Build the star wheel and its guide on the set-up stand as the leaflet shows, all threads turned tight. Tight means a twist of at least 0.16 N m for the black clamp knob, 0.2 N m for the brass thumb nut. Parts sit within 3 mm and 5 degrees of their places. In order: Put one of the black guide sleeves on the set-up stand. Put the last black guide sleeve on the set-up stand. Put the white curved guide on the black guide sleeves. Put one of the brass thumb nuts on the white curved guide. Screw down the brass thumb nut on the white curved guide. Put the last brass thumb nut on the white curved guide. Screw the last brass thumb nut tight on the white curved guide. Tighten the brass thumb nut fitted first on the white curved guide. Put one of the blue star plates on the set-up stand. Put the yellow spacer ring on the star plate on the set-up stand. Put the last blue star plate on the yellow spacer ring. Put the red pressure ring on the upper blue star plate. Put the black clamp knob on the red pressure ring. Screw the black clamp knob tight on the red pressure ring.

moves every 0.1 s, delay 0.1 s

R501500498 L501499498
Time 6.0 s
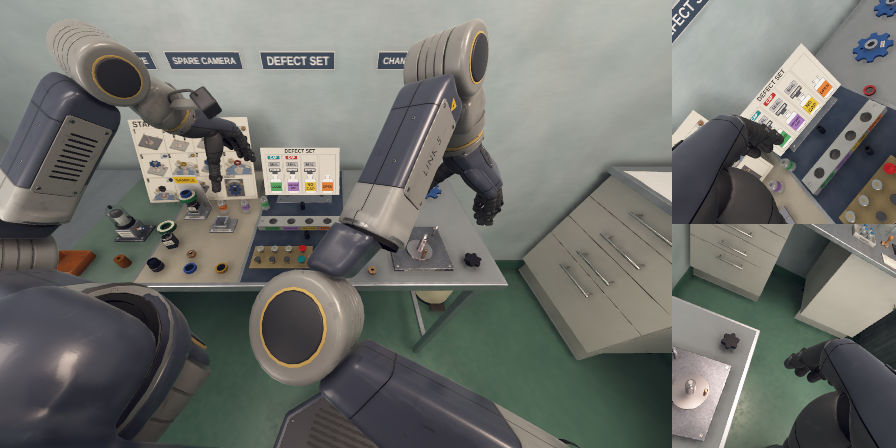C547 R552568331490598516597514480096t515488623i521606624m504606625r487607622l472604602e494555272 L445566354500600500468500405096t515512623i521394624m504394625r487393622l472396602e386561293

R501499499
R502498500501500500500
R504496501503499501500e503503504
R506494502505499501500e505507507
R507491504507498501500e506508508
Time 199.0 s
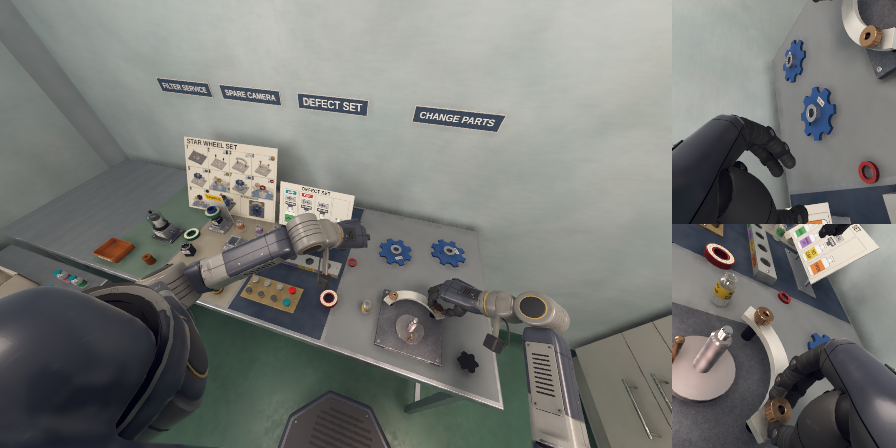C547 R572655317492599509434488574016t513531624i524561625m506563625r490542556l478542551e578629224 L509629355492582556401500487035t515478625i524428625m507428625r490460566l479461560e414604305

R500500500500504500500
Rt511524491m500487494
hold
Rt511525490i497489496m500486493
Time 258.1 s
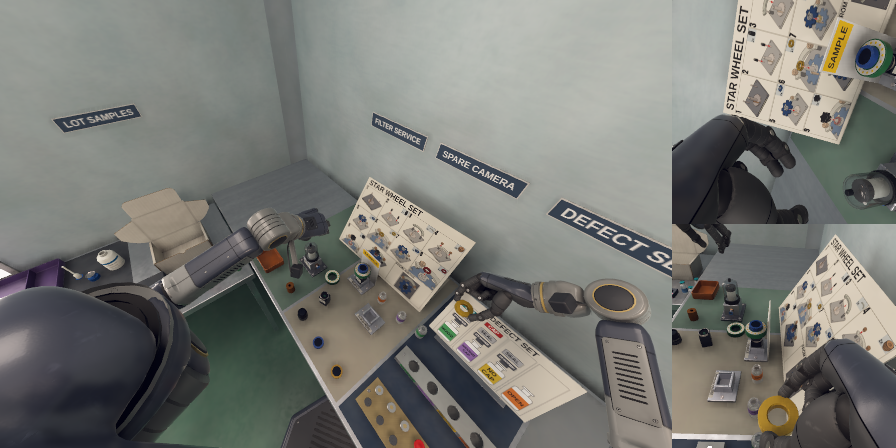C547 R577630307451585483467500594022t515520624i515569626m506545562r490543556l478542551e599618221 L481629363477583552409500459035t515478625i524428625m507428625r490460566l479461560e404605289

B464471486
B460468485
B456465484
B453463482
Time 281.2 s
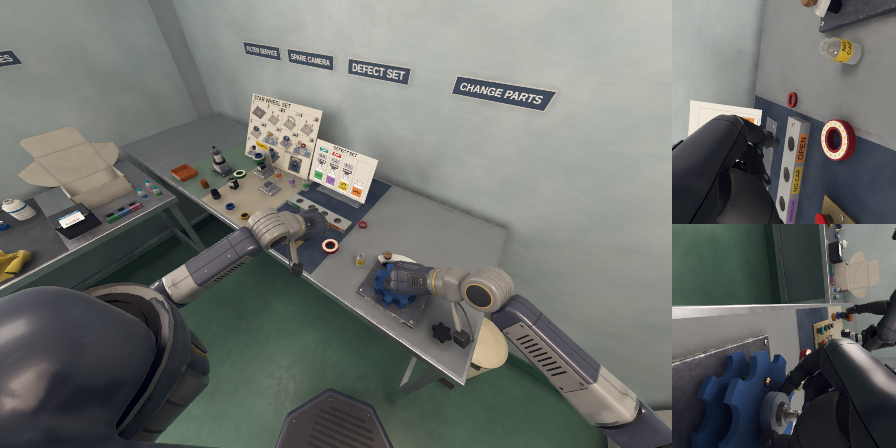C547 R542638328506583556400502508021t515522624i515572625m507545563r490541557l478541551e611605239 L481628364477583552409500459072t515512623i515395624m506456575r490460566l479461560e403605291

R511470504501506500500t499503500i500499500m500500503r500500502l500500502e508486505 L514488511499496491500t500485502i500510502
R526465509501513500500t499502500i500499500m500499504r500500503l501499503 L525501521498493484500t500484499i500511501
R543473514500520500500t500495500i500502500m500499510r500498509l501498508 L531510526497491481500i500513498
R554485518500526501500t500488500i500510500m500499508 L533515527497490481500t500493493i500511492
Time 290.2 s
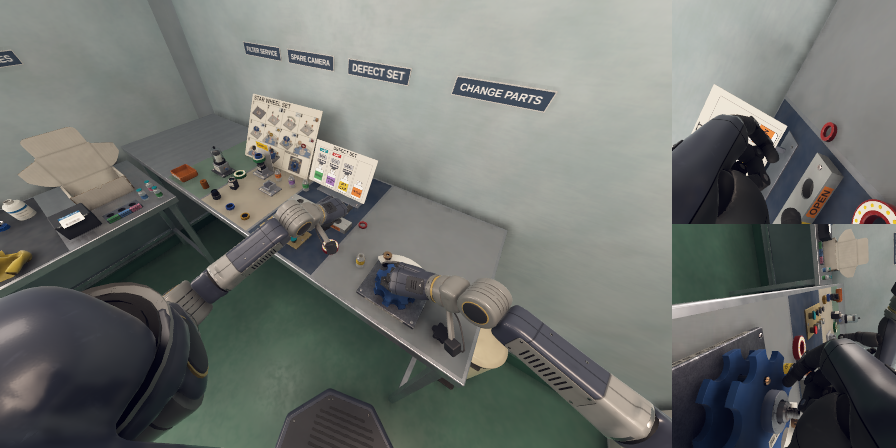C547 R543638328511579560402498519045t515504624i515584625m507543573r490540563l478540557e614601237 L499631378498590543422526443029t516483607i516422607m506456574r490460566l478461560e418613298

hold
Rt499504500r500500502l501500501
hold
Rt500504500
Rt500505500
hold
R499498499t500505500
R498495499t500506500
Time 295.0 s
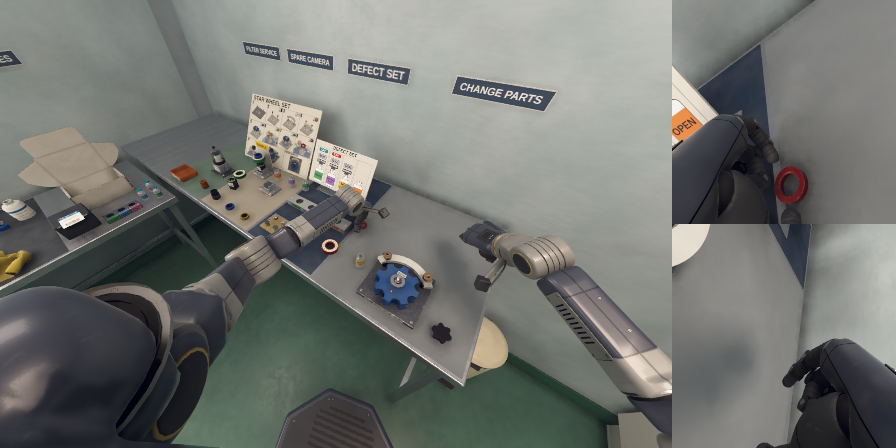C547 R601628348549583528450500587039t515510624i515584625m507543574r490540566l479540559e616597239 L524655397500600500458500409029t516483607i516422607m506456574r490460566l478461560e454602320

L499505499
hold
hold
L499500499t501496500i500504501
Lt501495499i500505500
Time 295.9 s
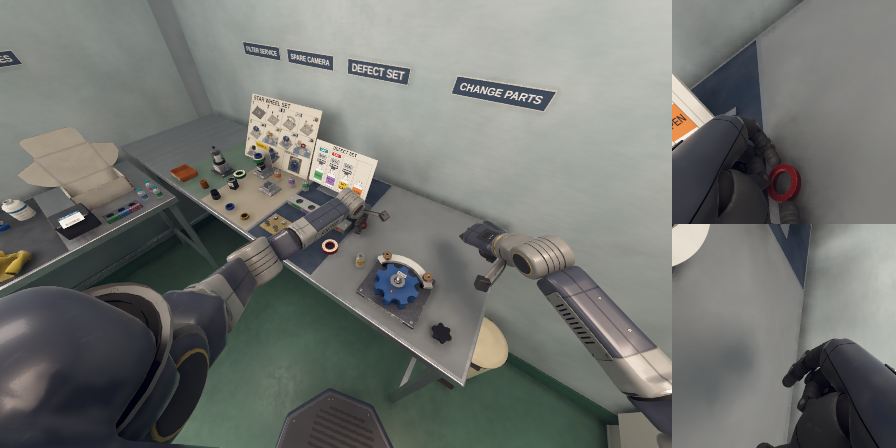C547 R601628348549583528450500587039t515510624i515584625m507543574r490540566l479540559e616596239 L524657397499600500458500409021t517478606i517429607m506456574r490460566l478461560e454603320

Lt500499500i501504501
Lt500497500i500504501
Lt500500499i500501500
Lt500498499i500502499m500500499r500500499l501500499
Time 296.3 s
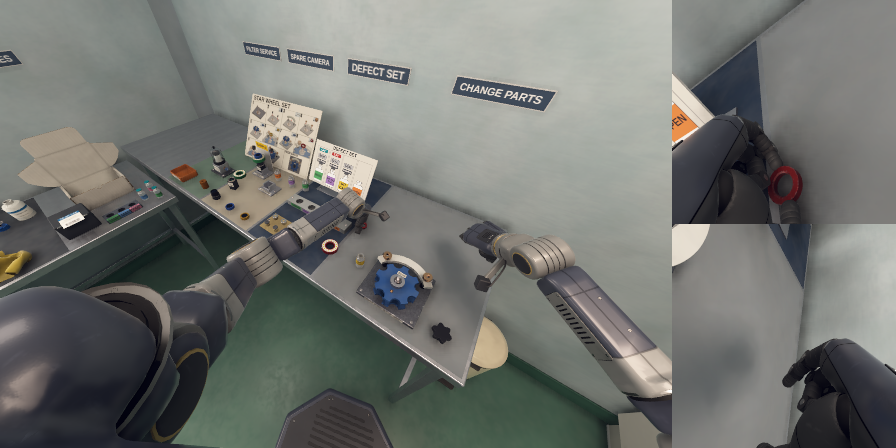C547 R601628348549583528450500587039t515510624i515584625m507543574r490540566l479540559e616597239 L524657397500600500458500409018t517477607i517432608m506456574r490460566l478461560e454603320

Lt500495498i501504497m500500497r500500497l501500497
Li501505498
Lt500494499i501507498m500500497r500500497l501500497
Lm500500497r500500497l501500497
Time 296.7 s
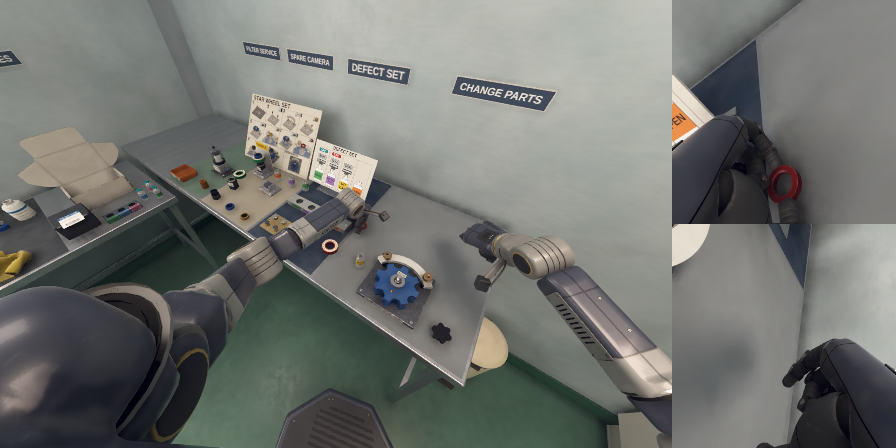C547 R601628348549583528450500587039t515510624i515584625m507543574r490540566l479540559e616597239 L524657397499600500458500409017t517476606i517432607m506456571r490460563l479461557e454603320

Lm500500497
Lm500500497r500500497l500500498
Lm500500497r500500497l500500498
hold
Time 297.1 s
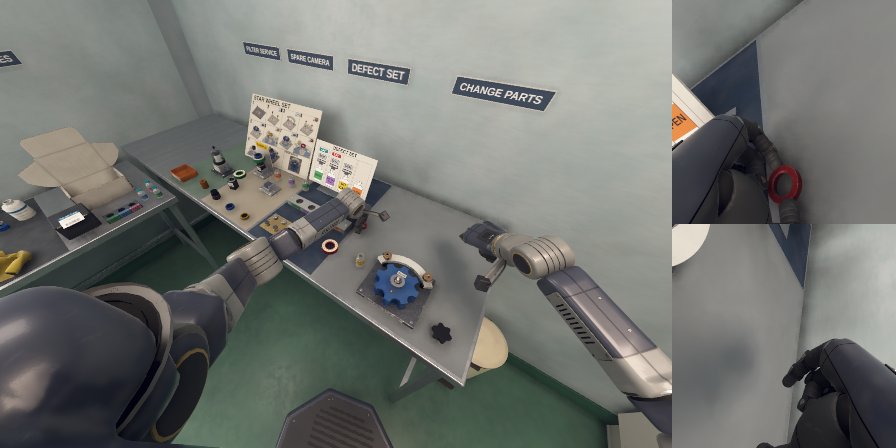C547 R601628348549583528450500587039t515510624i515584625m507543574r490540566l479540559e616596239 L524657397499600500458500409017t517476607i517432607m506456568r490460560l479461554e455603320

Lm500500497r500499498l500499498
L499498499
L499489499
L499478497m500499498r499499499l500499499
L502466487500501500500e491494504
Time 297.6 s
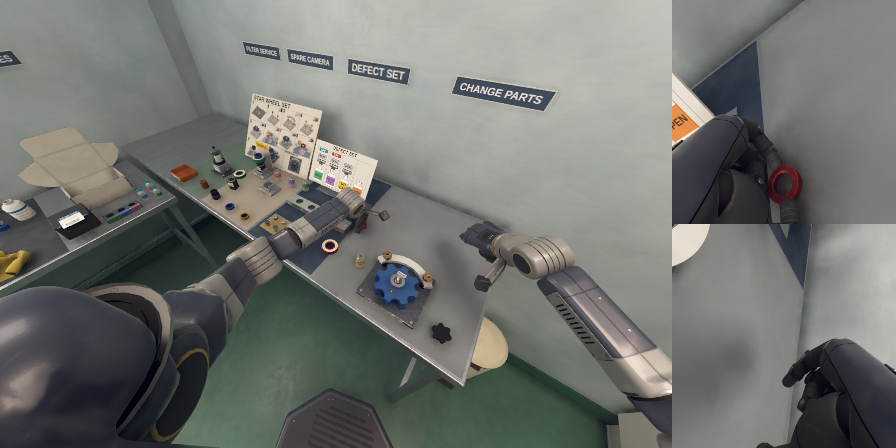C547 R601628348549583528450500587039t515510624i515584625m507543574r490540566l479540559e616596239 L524656397499600500458500409017t517476607i517432608m506456564r491459558l479460552e454603320

L505460475500503500500e488496503
R499498499 L508466462500504500500r500498499l500499500e488503497
L511476451500505500500e490508493
L513481445500507500500e493509492
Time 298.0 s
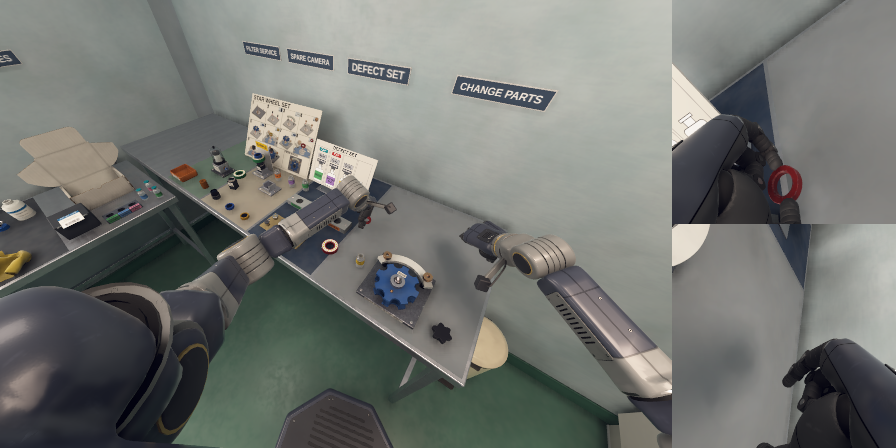C547 R601628348549583528450500587039t515510624i515584625m507543574r490540566l479540559e616596239 L526641387500600500455500411017t517476607i517432608m506455563r490458557l478459551e449602320

L513482445499507500500e496509493
L512482445499506500500e499507495
L512482445499506500500
L512482445499507500500
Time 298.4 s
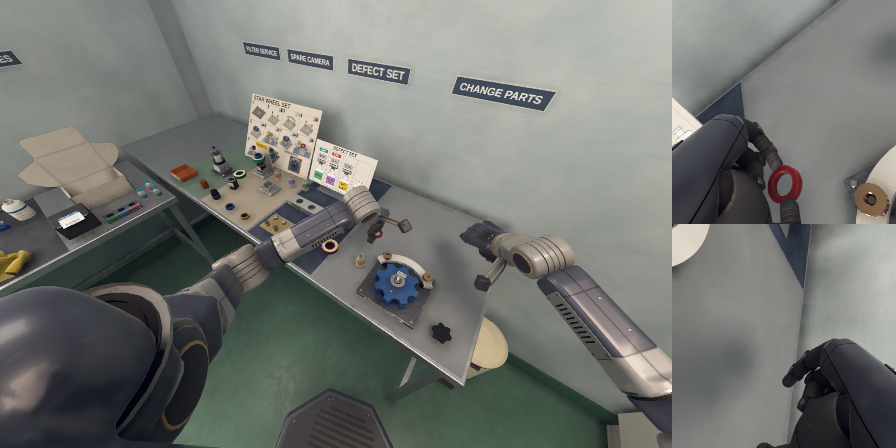C547 R601628348549583528450500587039t515510624i515584625m507543574r490540566l479540559e616596240 L532633364500600501447501415017t517476607i517432608m506455563r490457556l478458551e446606317

L513483445499507500500
L512491447500506500500
L510501453500506501500e508505496
L506511471e503505495
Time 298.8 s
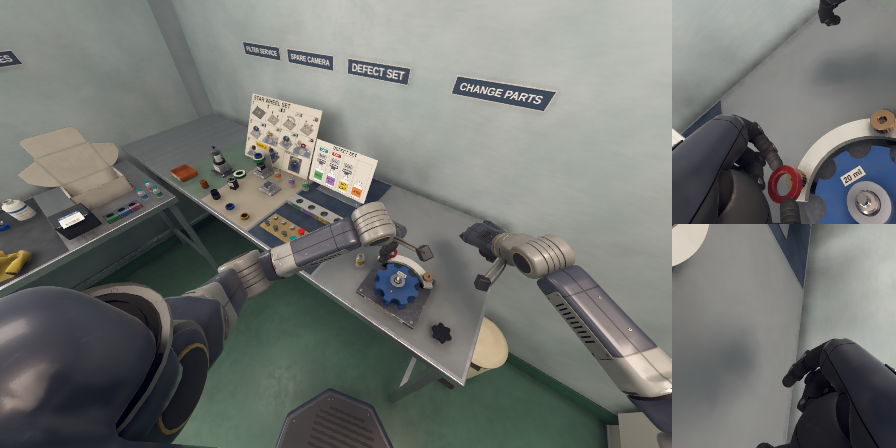C547 R601628348549583528450500587039t515510624i515584625m507543574r490540566l479540559e616596240 L537627341500600501439501421017t517476607i517432608m506455563r490457556l478458551e450609315

L502516488e498507493
L500512497
hold
hold
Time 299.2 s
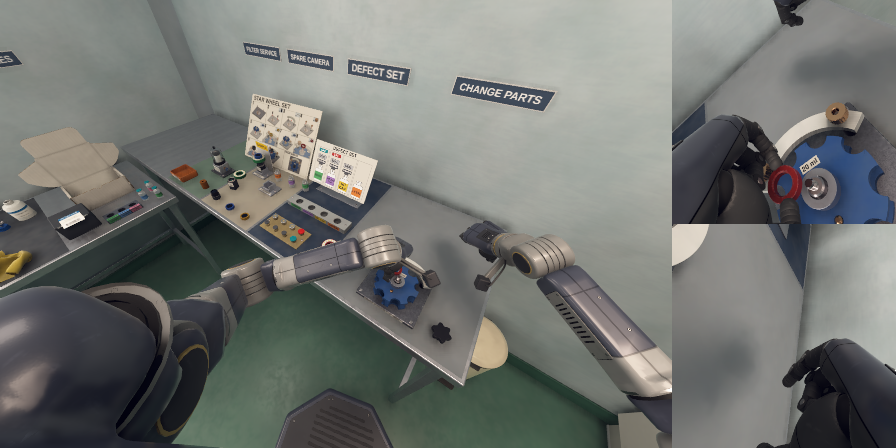C547 R601628348549583528450500587039t515510624i515584625m507543574r490540566l479540559e616596240 L539632333499600500437500423017t517476607i517432608m506455563r490457556l478458551e450612313

hold
L502500495500501499500
L505501491
L505501491
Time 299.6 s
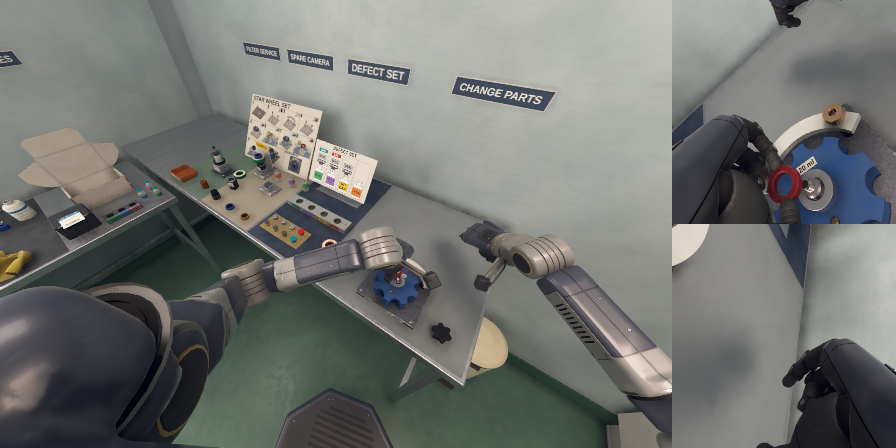C547 R601628348549583528450500587039t515510624i515584625m507543574r490540566l479540559e616596240 L540632332500600500436500423017t517476607i517432608m506455563r490457556l478458551e450612312

L503501493
L501503496
L499506498
L499508500
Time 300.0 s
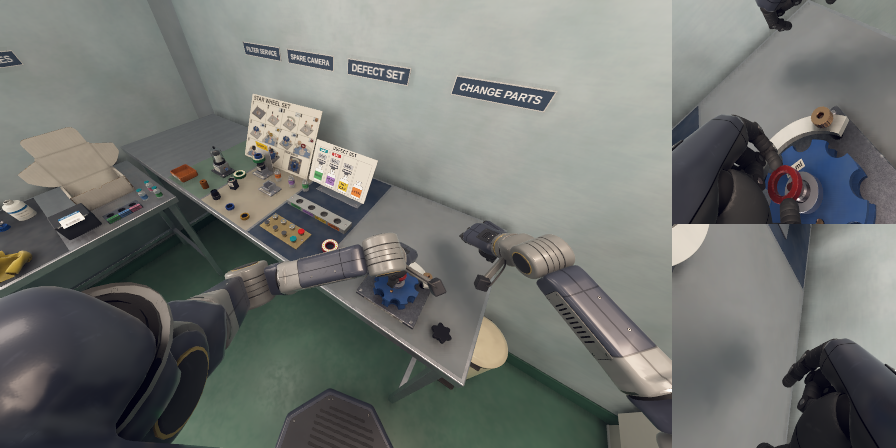C547 R601628348549583528450500587039t515510624i515584625m507543574r490540566l479540559e616596240 L542634330500600500436500423017t517476607i517432608m506455563r490457556l478458551e451612312

L499508500
L499508499
L499509499
L499509499
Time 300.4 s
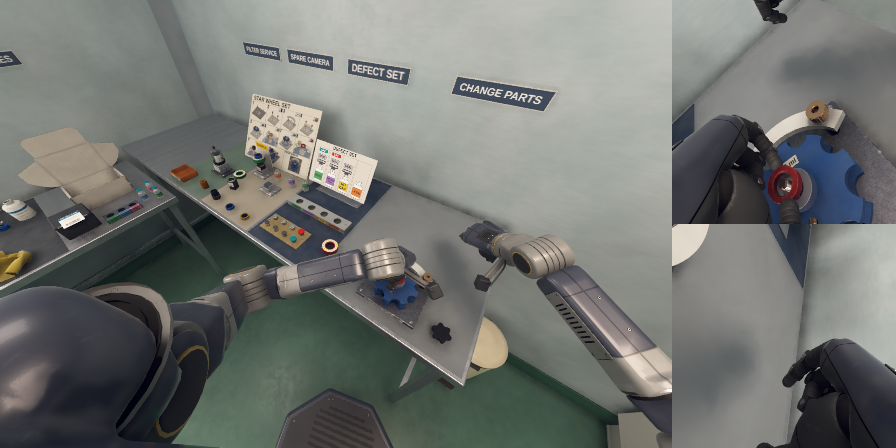C547 R601628348549583528450500587039t515510624i515584625m507543574r490540566l479540559e616596240 L542637330500600500436500423017t517476607i517432608m506455563r490457556l478458551e451614310

L499507499
L499503500
Lt501496498i501505498
Lt500499500i500502500
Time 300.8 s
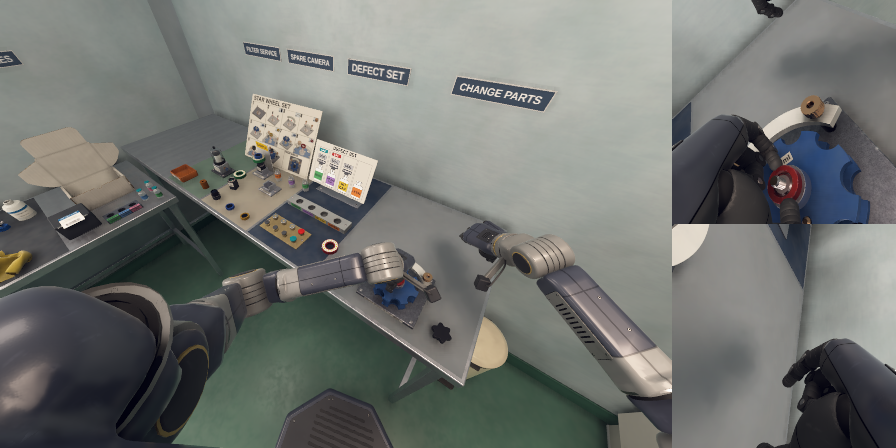C547 R601628348549583528450500587039t515510624i515584625m507543574r490540566l479540559e616596240 L542640330500600500436500423017t517476607i517432608m506455563r490457556l478458551e450615309

Lt500501500i500499500
Lt499502500i499498500
Lt499504500i499496500
Lt499505500i499495500
Lt498508501i499492500m500501505r500501502l501502502
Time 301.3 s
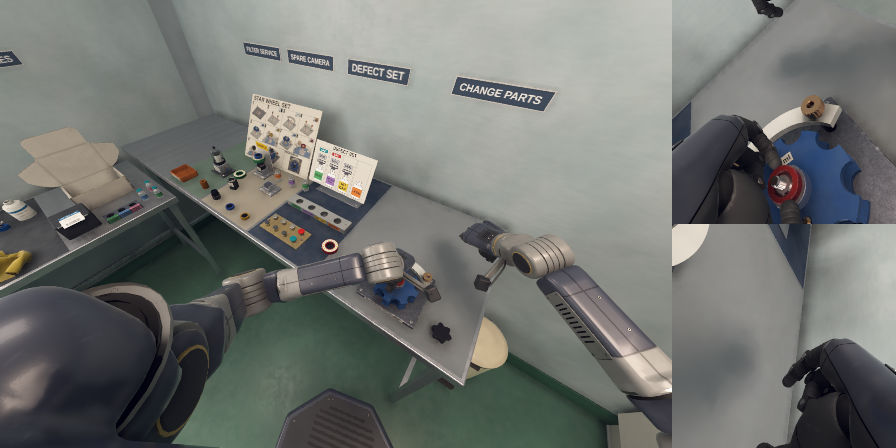C547 R601628348549583528450500587039t515510624i515584625m507543574r490540566l479540559e616596240 L542640330500600500436500423020t517478607i517430608m506455563r490457556l478458551e450615309

Lt498508501m500501506r500502506l500501503
Lt500503500m500500506r500501504l501502506
Li500499500m500500506r500501503
Lt501498499m500500505r500500502l500500503
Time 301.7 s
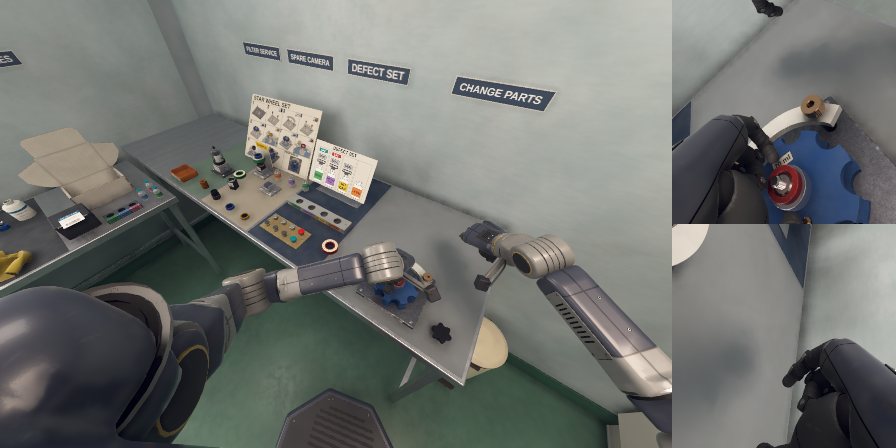C547 R601628348549583528450500587039t515510624i515584625m507543574r490540566l479540559e616596240 L542640330500600500436500423032t515486607i516422608m506456568r490459561l478460555e450615309

L499499499m500501504l500500502
Lm500500502r500500502l500500502
Lr500500502
Lr500500502
L499498499r500500502
